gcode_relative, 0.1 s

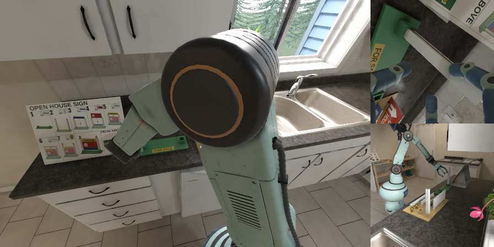R 532 53 164, 71 -35 -60, 56 -24 80, 57, tips 0 -40 147, 30 17 147, -31 16 147. Base. Head -37 41. Camera 39 160 634, 60 -45 -66, -60 -80 0

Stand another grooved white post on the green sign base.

G91 G1 X-7.1 Y-23.0 Z0.6 A0.2 B1.1 C-0.4 S49.9
M100 (thumb) 0.0 2.4 0.0
